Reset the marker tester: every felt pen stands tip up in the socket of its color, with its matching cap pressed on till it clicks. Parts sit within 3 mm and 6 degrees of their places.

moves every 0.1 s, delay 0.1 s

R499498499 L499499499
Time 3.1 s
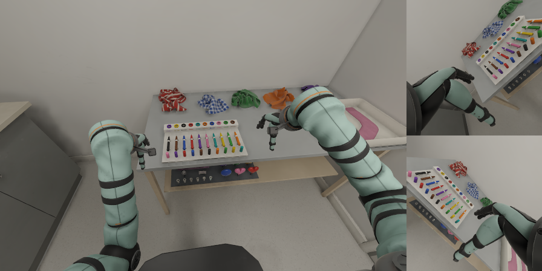C546 R552590339500600500487500599081t513490603i518589604m503590605e608588286 L450605332500600500513500401080t513510603i518411604m503410605e450617262

B504501500
B513504500
B525508499
B537511498
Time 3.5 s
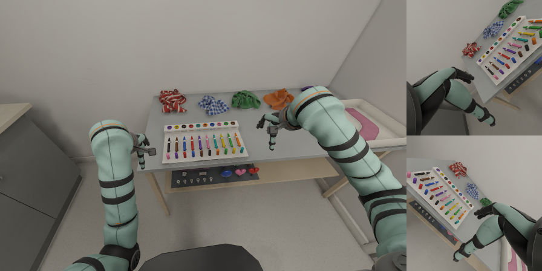C545 R552590340499600500487500599081t513490603i518589604m503590605e607589287 L449605333499600500513500401080t513510603i518411604m503410605e449617263

B547514498
B554516499
B558518499
B559518498
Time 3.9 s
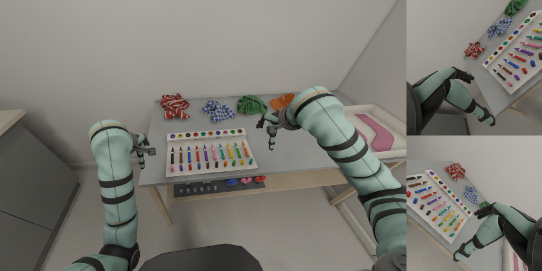C546 R552590340500600500487500599081t513490603i518589604m503590605e609588283 L449606332500600500513500401080t513510603i518411604m503410605e451617259

B557517498
B552515498
B543513499
L501497496 B533510499
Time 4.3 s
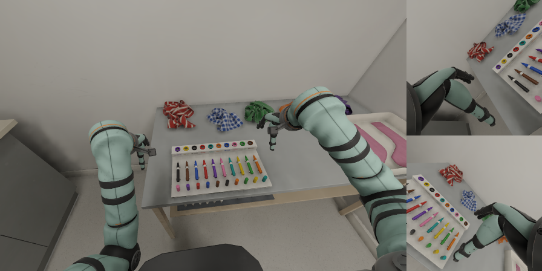C546 R552590339500600499487501599081t513490603i518589604m503590605e610588282 L450606331500600499513499401080t513510603i518411604m503410605e451617258

B522506499
hold
hold
hold
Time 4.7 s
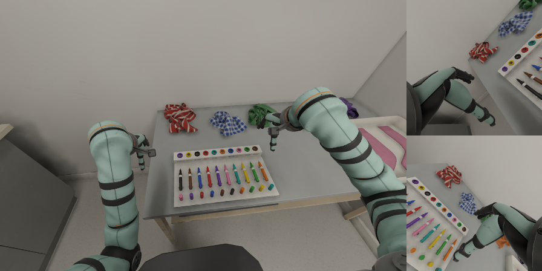C546 R553590338500600499487501599081t513490603i518589604m503590605e609588283 L450606330500600499513499401080t513510603i518411604m503410605e451617260

hold
hold
hold
hold
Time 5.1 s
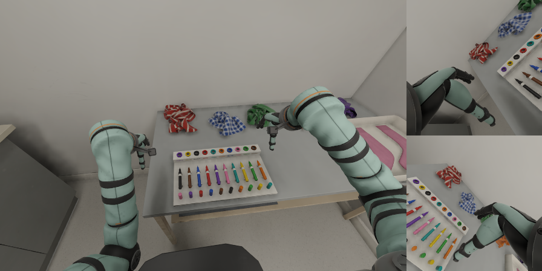C546 R552590340500600500487500599081t513490603i518589604m503590605e607588286 L450605332500600500513500401080t513510603i518411604m503410605e449617263

hold
hold
hold
R499499499 L499499499
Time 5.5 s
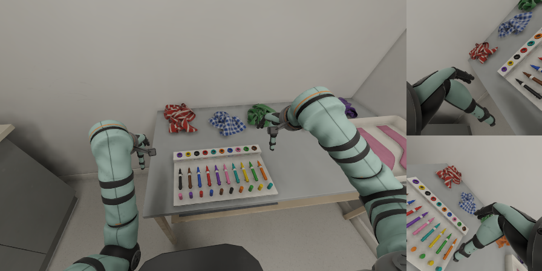C546 R552590339500600500487500599081t513490603i518589604m503590605e608588286 L450605332500600500513500401080t513510603i518411604m503410605e450617262

R498503500e512488500 L499504500e490505502
R498510500e524476499 L499511500e482512503
R499517499e525478499 L498518499e479519504
R500522499e520485499 L499522499e477523504
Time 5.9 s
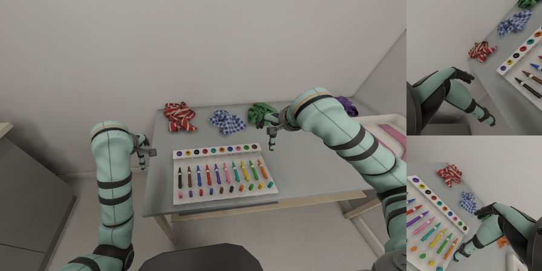C546 R552591339500600500487500599081t513490603i518589604m503590605e613580285 L450606331499600499513500401080t513510603i518411604m503410605e445617262

R500525499e515491499 L499525499e476524504
R499523499e511496501 L499523499e481522505
R499519499499500500500e507500502 L499520499499500499500e488521506
R499517499e505502502 L499518499e490520506
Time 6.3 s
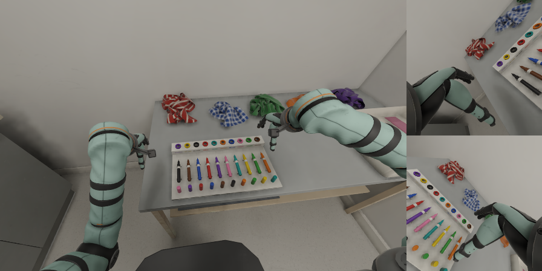C548 R553592335500600500487501599081t513490603i518589604m503590605e621566280 L450607327499600499513499401080t513510603i518411604m503410605e436617259

R500517499e505504502 L499517499e490520506
R500517498e505505501 L499518499e489520506
R499517498e504504502 L500518499e488520506
R499516499e503503502 L499517498e487519507
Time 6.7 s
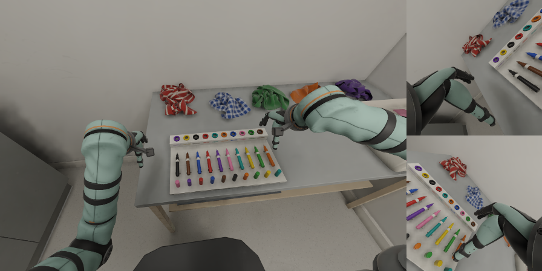C550 R553590331500600499488501599081t513490603i518589604m503590605e623557277 L451606323500600499513499401080t513510603i518411604m503410605e432616257

R499515499e503503502 L499515498e485518509
R499511498501500501500e503501501 L499511499501500500500e490517512
Re502496500 L499505499e489510512
L500499498e488500508
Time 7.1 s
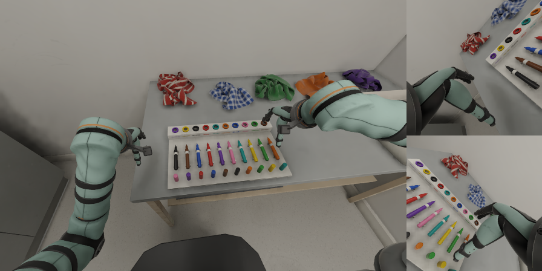C552 R554587325500600499488500599081t513490603i518589604m503590605e626548273 L451602318500600500513500401080t513510603i518411604m503410605e428614256

hold
hold
hold
hold
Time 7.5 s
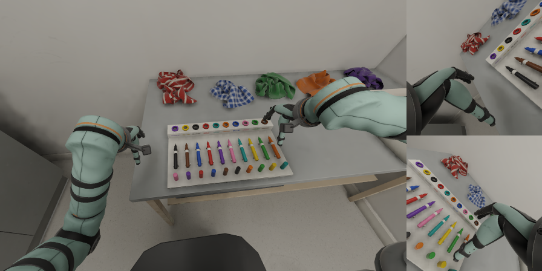C552 R554586325499600500488500599081t513490603i518589604m503590605e626546272 L452601318500600500513500401080t513510603i518411604m503410605e425614258

hold
R499499499i501500500
Rm501500500
Ri502500500m502500500
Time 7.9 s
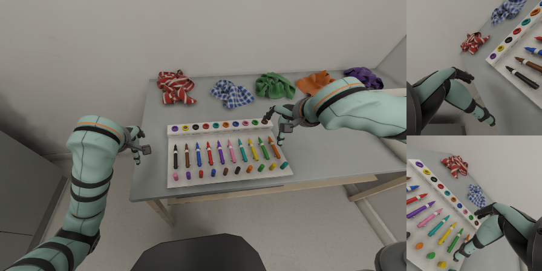C552 R554586325499600500488500599081t513490603i518589604m503590605e626546272 L452601318500600500513500401080t513510603i518411604m503410605e425614258

hold
hold
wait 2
R499499499500499500500i500499500 L499497498e493497502
R497498499499493500500t500506501i500491501m500494500 L497491493e468485508
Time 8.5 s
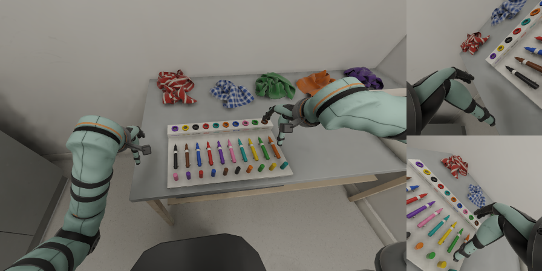C552 R554586325499600500487500599081t513490603i520589604m505590605e626546272 L452601318500600500513500401080t513510603i518411604m503410605e425614258

R494498500499487501500t500511501i500486501m500488500 L495485487e446471513
R487501501498482502500t500512501i500486501m500488500 L492481481e435456514
R482506503497478503500t500512500i500488500m500488500 L491478477e436446513
R478511504496475503500t500511500i500489500m500488500 L492479479e451449509
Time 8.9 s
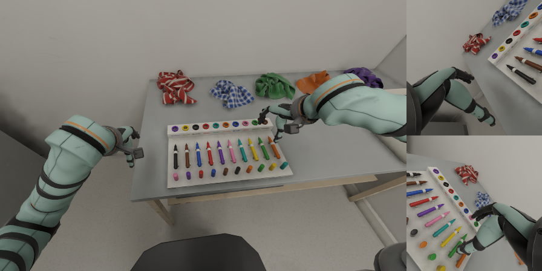C552 R550587326498600497466503594062t513501605i520574606m505578605e626548272 L449595312499600501513501401080t513510603i518411604m503410605e405602262

R475517505496473503500t500512500i500490500m500488500 L494483483e467459504
R474521505497472503500t500512500i500495500m500488500 L497490490e483477501
R474523505497472504500t500505500i500495500m500495500
R474523505496473504500t500503500m500496500 L499498498
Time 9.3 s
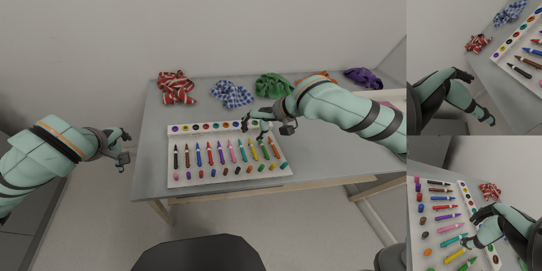C552 R539595328496599489431505572036t513515605i520564606m505563605e621560279 L447590306500600500513500401080t513510603i518411604m503410605e389584265

R474523505496473503500t500499500i500499500m500499500
R473524505497472503500t500506499i500497499m500496499
R474524504497472503500t500502500i500499500m500499500 L500499499
R476523504497473503500t500504500i500498500m500498500
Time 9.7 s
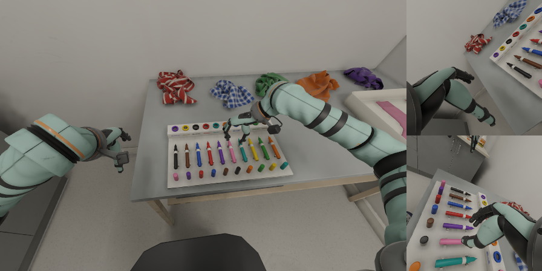C552 R528606331498598481407505537030t513517604i520560605m505560605e610572287 L447590306500600500513500401080t513510603i518411604m503410605e389583264

R479523504497474503500t500500501i500501500m500501500
R485521502497477503500t500499500
R491517501498480503500t500499500
R496512500499485502500
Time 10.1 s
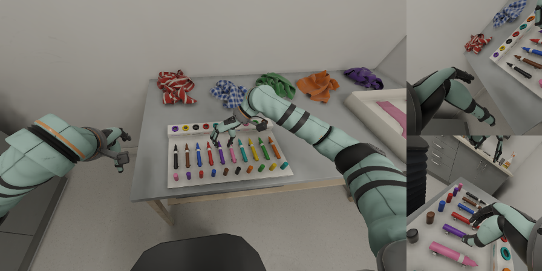C552 R520617332501597475400501500030t513518605i520560605m505561605e597580295 L447590306500600500513500401080t513510603i518411604m503410605e389583264

R499506499500491501500
R500502499500496500500
hold
hold
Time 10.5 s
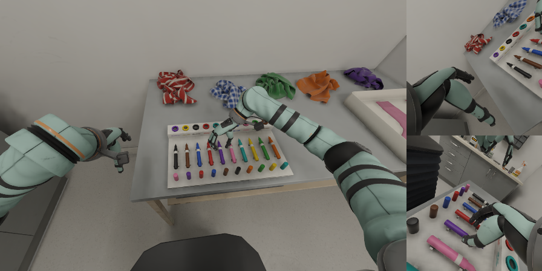C552 R519620332503597475401500487031t513518605i520561605m505561605e592582297 L447590306500600500513500401080t513510603i518411604m503410605e389583264

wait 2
R500498499 L501497499
R501497499
hold
L500498498
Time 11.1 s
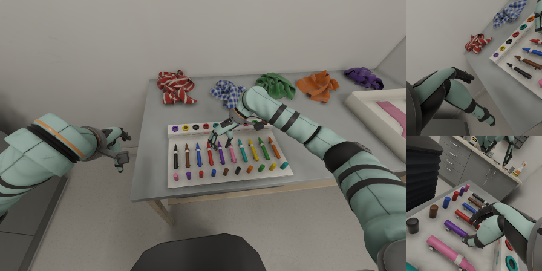C552 R519619332503597475401500488031t513518605i520561605m505561605e592581297 L447590306500600500513500401080t513510603i518411604m503410605e389583265

hold
hold
R500508499t500506500i500496500m500496500
R501517500
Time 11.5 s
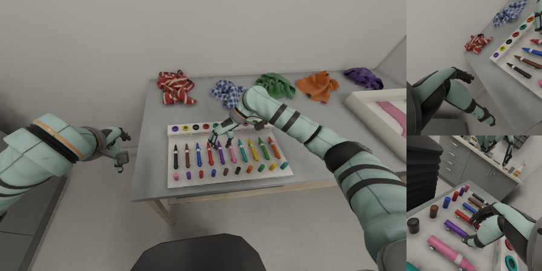C552 R519619332503597475401500488031t513518605i520561605m505561605e592581297 L447590306500600500513500401080t513510603i518411604m503410605e389583265

R501516500t500506500i500496500m500496500
R501511500t500505500i500495500m500496500
R500505499t500504500m500496500
Rt500505500i500495500m500496500
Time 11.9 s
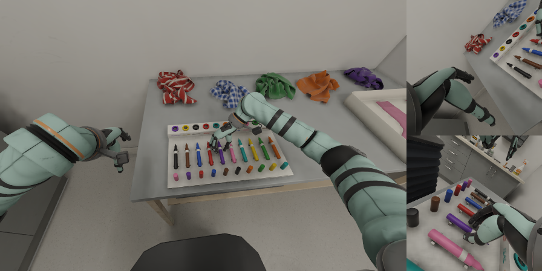C552 R520626333503597474401500488019t513524605i520556605m505556605e590585296 L447590306500600500513500401080t513510603i518411604m503410605e389583265

Rt500505500i500495500m500496500
Rt500501500i500495500m500496500
Rm500495500
Rt500504499i500499500m500499500
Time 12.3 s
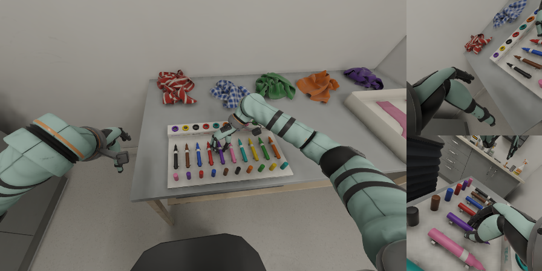C552 R520626333503597475401500488011t513527605i520551606m505552605e590585296 L447589306500600500513500401080t513510603i518411604m503410605e388583265

Rt501510497i499498499m500499499
R500498499t501514496i499496498m500498498
R500493499t501514496i499494498m500496498
R499486499501500500500t501512496
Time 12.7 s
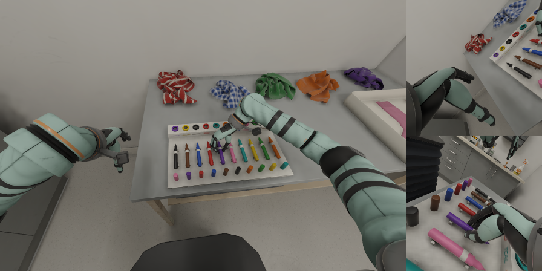C552 R520626333503597475401500488010t513529605i520551606m505551605e590585296 L447590306500600500513500401080t513510603i518411604m503410605e389583265

R497479499507498502500m499495498
R493474500514496505500
R483474502520495507500e500505497
R473477505523495508500
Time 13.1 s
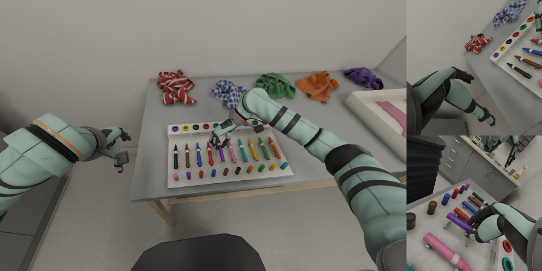C552 R518619333500599485401498485009t513530604i520551606m505552605e593583296 L447590306500600500513500401080t513510603i518411604m503410605e389583265

R466480509525494509500
R462482512526494510500
R461485513527494510500
R460487513527494510500
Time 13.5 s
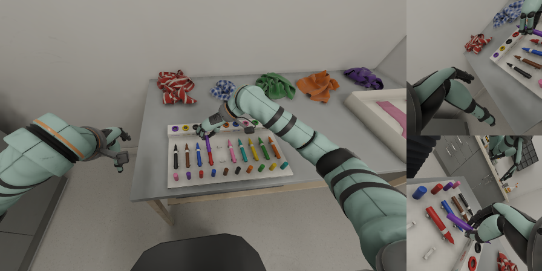C552 R503610339487597521404493474009t513530604i520551606m505552605e587587296 L447589306500600500513500401080t513510603i518411604m503410605e389583265

R460490513528493510500
R461492513528493510500 L501498499
R463495513528494510500
R466498514528494510500
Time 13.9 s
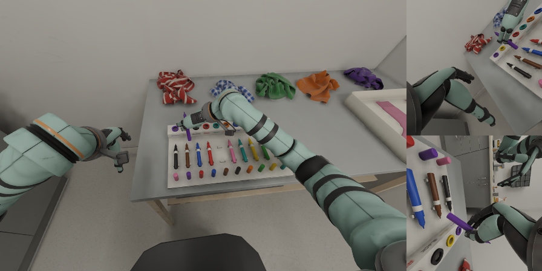C552 R485605346470578555408492461009t513530604i520551606m505552605e576595294 L447589306500600500513500401080t513510603i518411604m503410605e389582265

R475500514526494510500
R485502513525495509500e487516486
R494502509522495508500e494514487
R499502505518496507500
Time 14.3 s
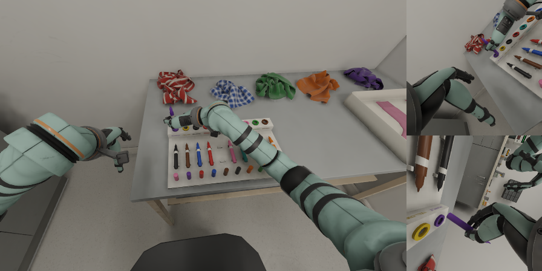C552 R474604353455546576413497451009t513530604i520551606m505552605e568603289 L448589306500600500513500401080t513510603i518411604m503410605e389582265

R501501502511498504500
hold
hold
hold
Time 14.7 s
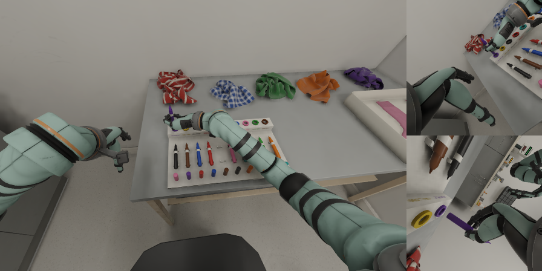C552 R473604355449529581415500447009t513530604i520551606m505552605e568605287 L447589306500600500513500401080t513510603i518411604m503410605e389582265

hold
R502503499501500501500
R503507499501500502500
R503507498t500510497
R501505498
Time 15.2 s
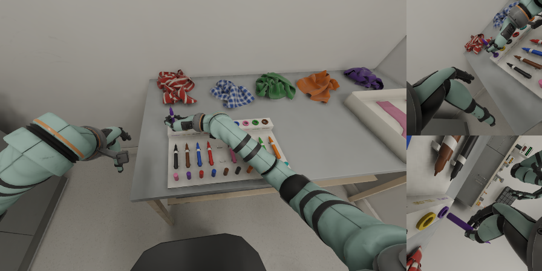C552 R473606355449528581415499447009t513530604i520551606m505552605e568606285 L448589306500600500513500401080t513510603i518411604m503410605e389582265

R501505499
R501505499
hold
R500499499
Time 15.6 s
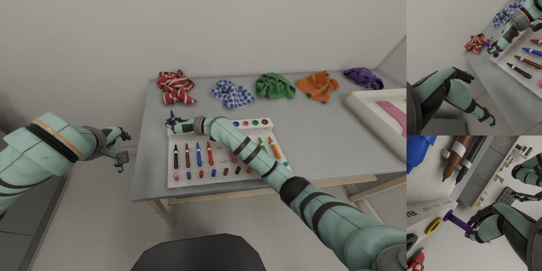C552 R474609355449528581415499447009t512529605i520550606m505552605e568607284 L448589306500600500513500401080t513510603i518411604m503410605e389582265

hold
hold
R501507499t501508498i499495498m500496498
R501515499t500503499i500498499m500499499
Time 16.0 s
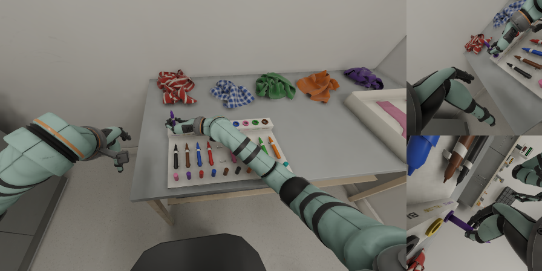C552 R474610355449528581415499447009t512529605i520550606m505552605e568607284 L448589306500600500513500401080t513510603i518411604m503410605e389582265

R501513499t500499500i500501500m500501500
R501507499t500499500i500502500m500502500
R501503499t500499500i500502500m500502500
R501499497499500500500t500498500i500503500m500503500
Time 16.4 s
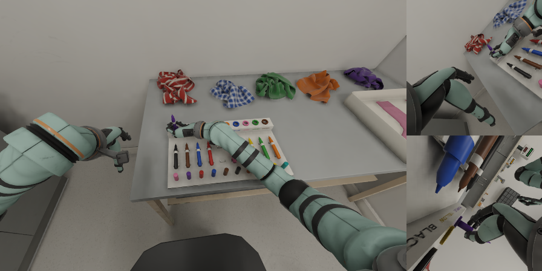C552 R474615355449528581415499447013t512527605i520552605m505553605e568608283 L448589306500600500513500401080t513510603i518411604m503410605e389582265

R505491486494501498500t500494500i500506500m500505500
R510483475489502496500t500491500i500508500m500508500
R514482472484504494500m500505500e513499498
R518485474480505493500t501496500e512497501
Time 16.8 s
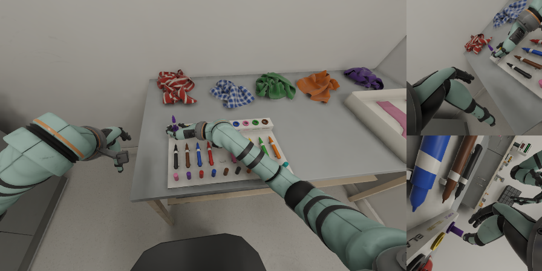C552 R477612348452539579414497449026t512521605i520559605m505560605e572608282 L448589306500600500513500401080t513510603i518411604m503410605e389582265

R527488479478505492500e519490506
R537491483476505492500e527483510
R547494486475506491500e535478510
R553497489474506491500e539474508
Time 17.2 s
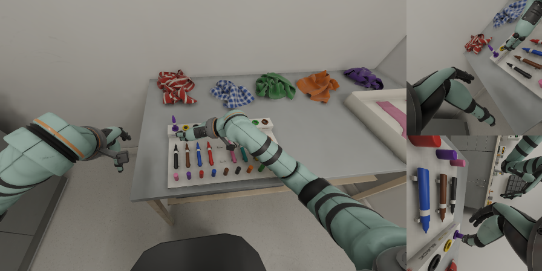C552 R490609339465569564409491459030t513518605i520561605m505561605e580605283 L448589306500600500513500401080t513510603i518411604m503410605e389582265

R557500493474505491500e540470506
R558503495474505491500e538469503
R559505498474506491500e534469501
R561506500474506490500e530469500
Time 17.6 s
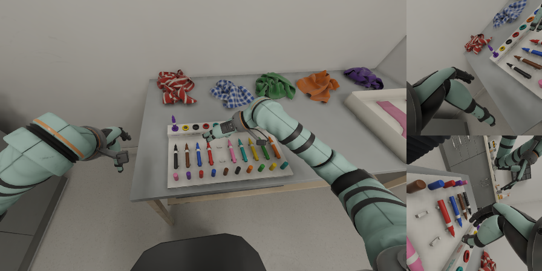C552 R515611335480591535405490471030t513518605i520561605m505561605e597593285 L447589306500600500513500401080t513510603i518411604m503410605e388582265

R561507502474505490500e524471501
R560509505475505491500
R553510506476505491500
R543509506478505492500
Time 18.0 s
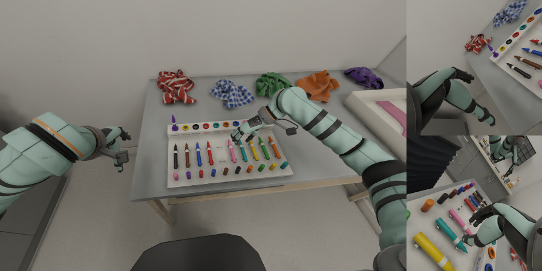C552 R542615335494600500402494481030t513518605i520561605m505561605e609581284 L447589306500600500513500401080t513510603i518411604m503410605e388582265

R527509504482504493500
R514508503486503494500
R505504501492502496500
hold
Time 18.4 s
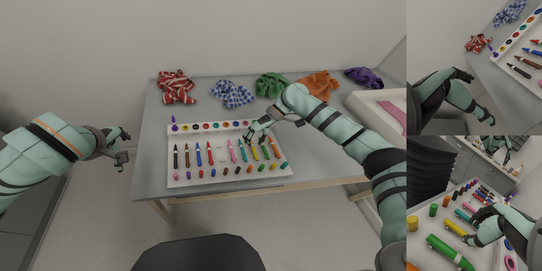C552 R552619337502597475401499488030t513518605i520561605m505561605e608576288 L447589306500600500513500401080t513510603i518411604m503410605e388582265

hold
hold
hold
R500507499t500507500i500495500m501496500
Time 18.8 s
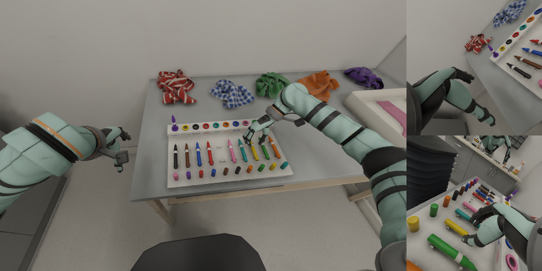C552 R552619336503597474401500488030t513518605i520561605m505561605e607575289 L447589306500600500513500401080t513510603i518411604m503410605e388582265

R499515500
R499515499t500507500i500495500m500495500
R500511499t500506500i500494500m500495500
R500505499t500506500i500495500m500495500
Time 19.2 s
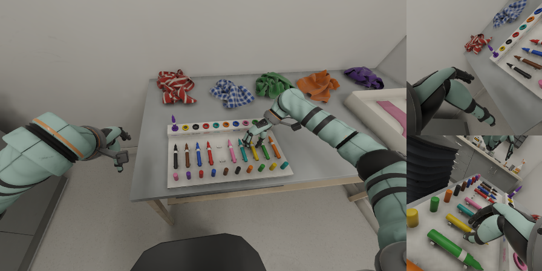C552 R552625336503597474401500488018t513525605i520556605m505556605e606578289 L447589306500600500513500401080t513510603i518411604m503410605e388582265

Rt500506500i500494500m500495500
Rt500501499i500494500m500495500
Ri500499500m500497500
Rt500507498i499497499m500499499
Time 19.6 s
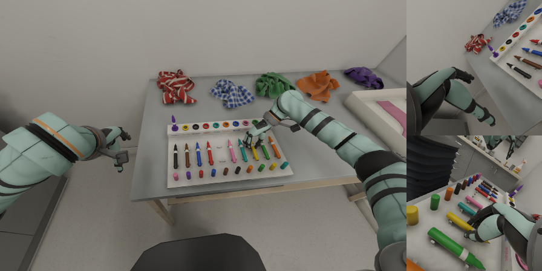C552 R552626337503597474401500488011t513527605i521550606m506551606e606579289 L447589306500600500513500401080t513510603i518411604m503410605e388582265

Rt501513496i499497498m500498498
Rt501515496i499495498m499497498
R500497499i499494498m499496498
R499492499
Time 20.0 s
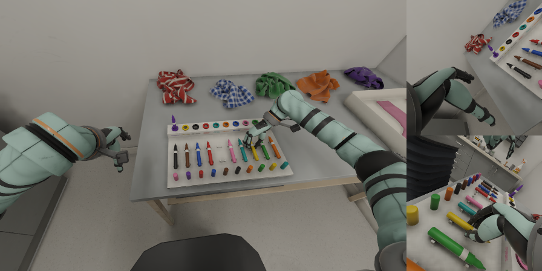C552 R552626337503597474401500488009t513530605i520551606m505552605e605579288 L447589306500600500513500401080t513510603i518411604m503410605e388582265

R498486499501500501500t501512496m500495498
R495479499507498503500i499493498
R489474499515497505500
R475475500520496507500
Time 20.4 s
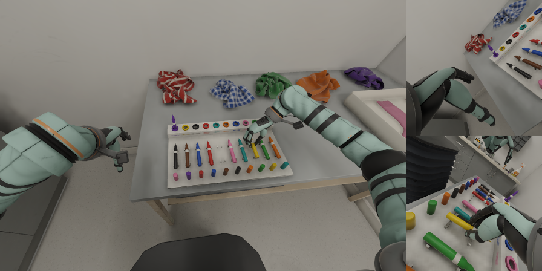C552 R551620337501598482401498486009t513530605i521551606m505552605e607577288 L447589306500600500513500401080t513510603i518411604m503410605e388582265

R460477503523494508500
R449480507525494509500
R443483510526494510500
R441485511527493510500
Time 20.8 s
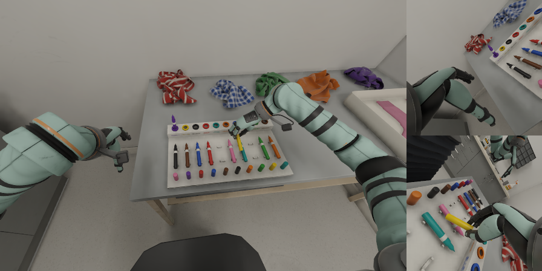C552 R532611341489598517403493476009t513530605i521551606m505552605e606581287 L447589306500600500513500401080t513510603i518411604m503410605e388582265

R441486511528493510500e464530504
R441489510528494510500
R441492510528494511500
R444496511528494511500
